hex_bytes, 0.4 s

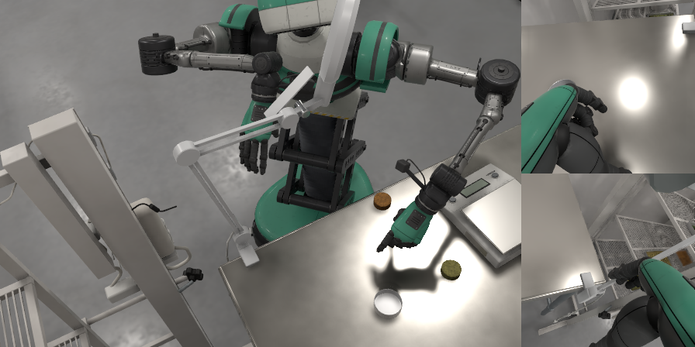R -109 1027 831, 0 100 0, -34 0 -94, 96, tips 15 -12 123, 21 106 124, 4 106 125, -13 107 122, -28 104 102. L 176 1213 684, -29 92 27, 55 -7 83, 56, tips 15 1 124, 15 -95 125, 6 -44 74, -10 -40 66, -22 -39 59. Camera 2170, -10 80 59, 99 12 0

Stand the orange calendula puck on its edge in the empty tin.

801800800800800800000800800800800800800800800800800800800800800800937B3E90C708A1EA916AC800800800800800800800800800800800800800800800
